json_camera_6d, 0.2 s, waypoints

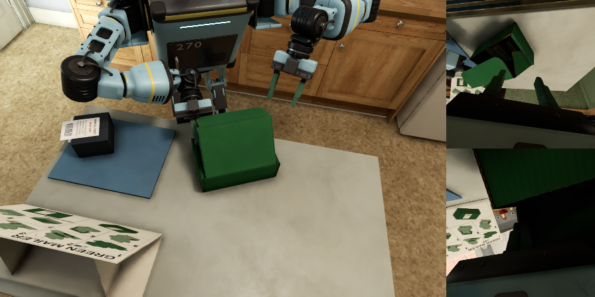R -70 -25 883, 20 92 -35, 98 -17 11, 2. L 169 -143 858, -25 87 41, 88 39 -28, 60. Base. Camera 1714, 3 -59 -81
{"right": {"position": [-0.070, -0.025, 0.883], "rotation": [-0.037, 0.363, 0.931, 0.980, -0.169, 0.105], "gripper": 0.002}, "left": {"position": [0.169, -0.143, 0.858], "rotation": [0.403, -0.294, 0.867, 0.880, 0.386, -0.278], "gripper": 0.060}, "base": [0.000, 0.000, 0.000]}

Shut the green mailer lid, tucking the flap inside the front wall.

{"right": {"position": [-0.071, -0.023, 0.884], "rotation": [-0.043, 0.354, 0.934, 0.980, -0.166, 0.108], "gripper": 0.000}, "left": {"position": [0.138, -0.138, 0.842], "rotation": [0.610, -0.343, 0.715, 0.764, 0.494, -0.415], "gripper": 0.060}, "base": [0.000, 0.000, 0.000]}
